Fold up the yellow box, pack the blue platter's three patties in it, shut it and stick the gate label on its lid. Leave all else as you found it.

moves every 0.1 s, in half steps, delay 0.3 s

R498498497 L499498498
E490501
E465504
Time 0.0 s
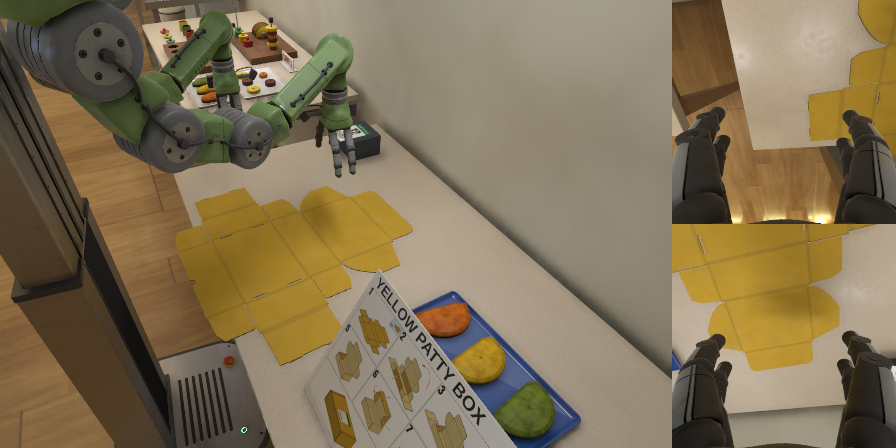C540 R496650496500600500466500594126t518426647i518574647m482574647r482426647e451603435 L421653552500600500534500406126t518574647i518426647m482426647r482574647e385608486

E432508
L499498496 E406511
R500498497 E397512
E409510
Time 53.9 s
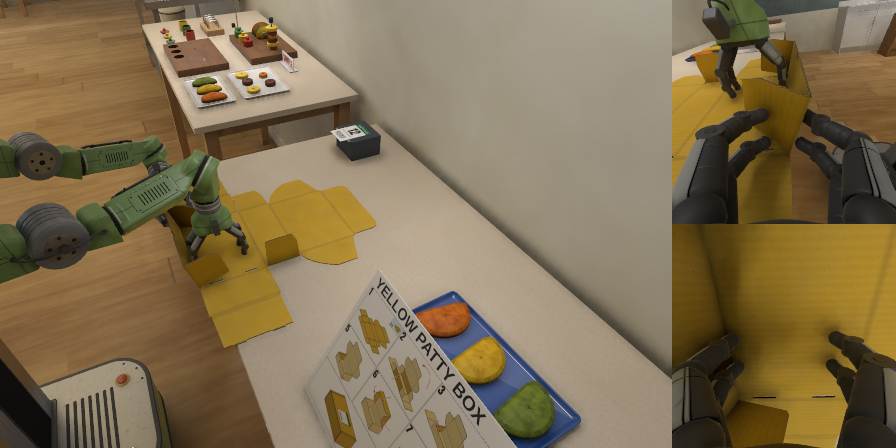C540 R422699459499600500590500544100t518442647i518558646m482559647r482442647e368635404 L389693489545534417411513456040t518528646i518472646m482475646r482524645e315642486

L512476563483480527500m500495500
Rm500502501 L516476559483480527500t500502500
L519478553483480527500
Rm500501501r500506502 L523480551483478527500
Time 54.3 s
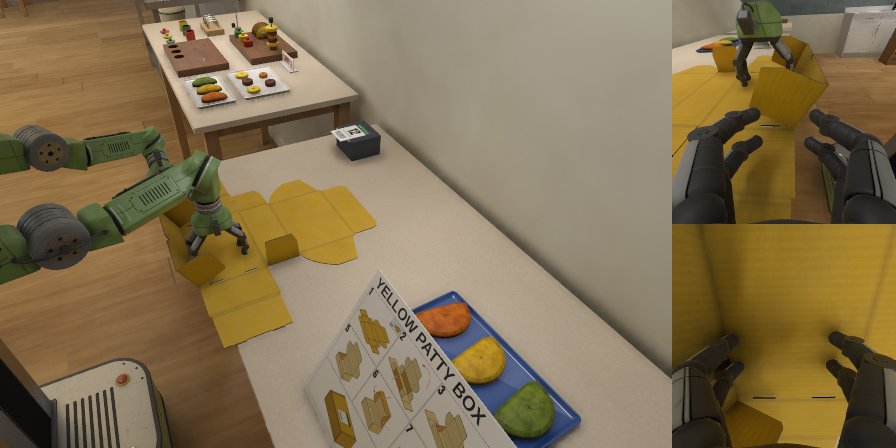C540 R422699459499600501590501544100t518442647i518558646m482559646r482442646e368635404 L386691501547533419413503451055t518536647i518465647m482465647r482534646e316641493

L527484546484478525500
Ri500500501 L529486541484478525500
L534488536483478527500
R495522496m500501501 L537490533483478527500
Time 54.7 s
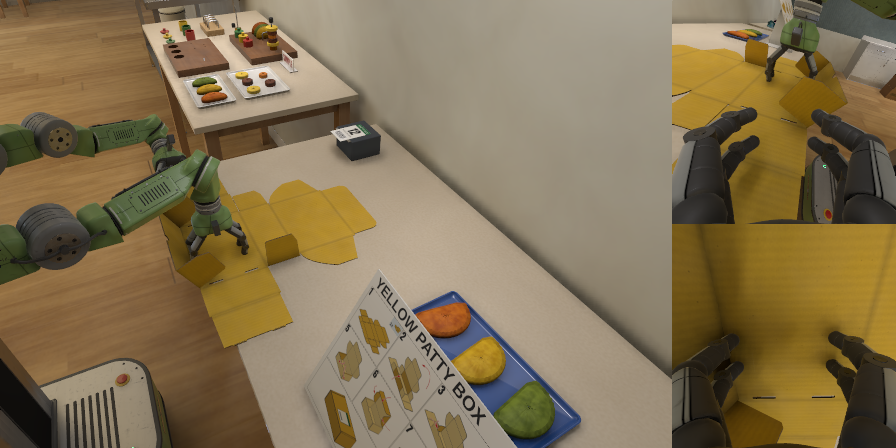C540 R422699459499600501590500544100t518442647i518558646m482559646r482442646e368635404 L390686513553532422424479439060t518538647i518462646m482463647r482538647e320636501

R495514497501500503500 L539492530485480526500
R495506497502500501500i500501500 L540494528485478526500
R495504497504500500500 L542494524484478525500
R495504497505500498500m500499500 L542494520483478527500
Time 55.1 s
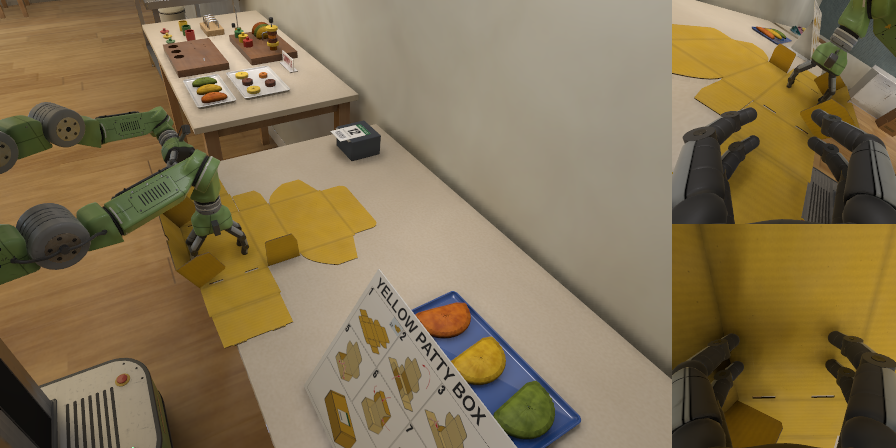C540 R422699459499600501590500544099t518442647i518558647m482559647r482442647e368635404 L397683521559533426440457433060t518538647i518462646m482463647r482538647e323633507

R495504497504502495500 L542496518483478527500
R495504497506502492500 L543498516484478525500
R495502497508500488500i500499500 L543500516484478525500
R493502497510500485500 L541504515484478525500
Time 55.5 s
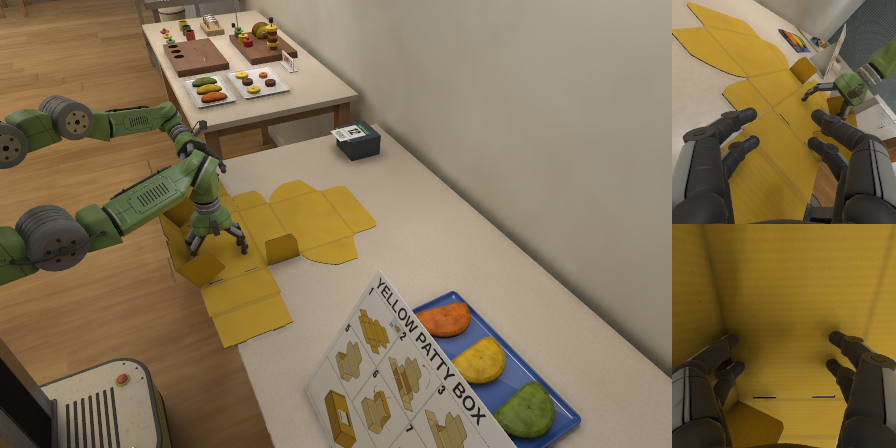C540 R421699459500600501590499544100t518442647i518559647m482560647r482443647e367635403 L406682527563536431461438432060t518538647i518462646m482463647r482538647e327630511

R495502497510502485500r500503501 L542506513485478526500
R495502496510502485500m500499500 L541510511485478526500
R495502497510500485500m500499499r500503500 L540514510483478527500
R495502497509500486500r500503500 L538520509483478527500
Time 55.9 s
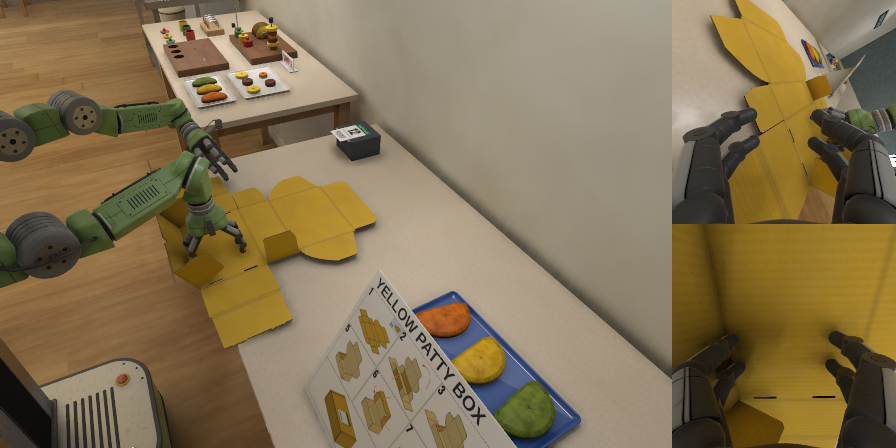C540 R421698459508600505589491544100t518442647i518558647m482559647r482444647e363637399 L415683531566540436485424437060t518538647i518462646m482463647r482538647e332628514

R497504496508502488500r500502500 L535524506484478525500
R497502496506502492500 L534526498486480524500
Rr500502501 L532518475492488516500
R498504499504500497500 L528506449
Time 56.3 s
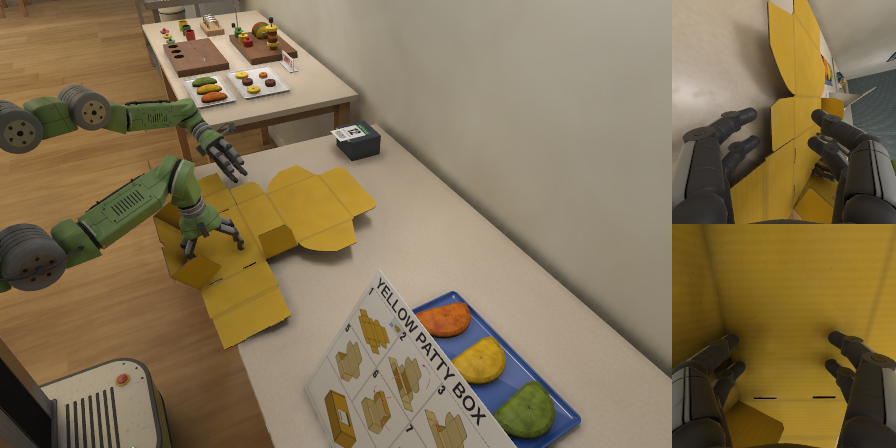C540 R420697458516598509588481544100t518442647i518558647m482558647r482444647e358640395 L423685534567544440507416446060t518538647i518462646m482463647r482538647e338626516

Rr500501501 L519500427501502503500
R499506497502502501500r500501501 L508498426504506502500
R503510499498502510500 L503498453
R505514503493500519500r500500501 L500500480500502500500
